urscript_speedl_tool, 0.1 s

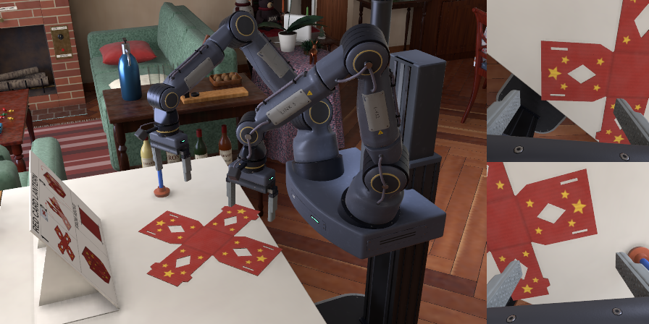R -225 729 1402, 3 100 -1, -76 3 65, 110. L -3 737 1199, -3 100 2, -83 -4 56, 110. Base. Camera 893, -1 45 89, 100 3 0

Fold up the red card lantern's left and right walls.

speedl(in_tool([0.145, 0.029, 0.175, 0.01, -0.11, -0.47]), a=5) # right
rq_move(0) # right
speedl(in_tool([-0.017, -0.028, 0.187, -0.02, -0.03, 0.00]), a=5) # left
rq_move(0) # left
set_base([0.000, 0.000, 0.00])
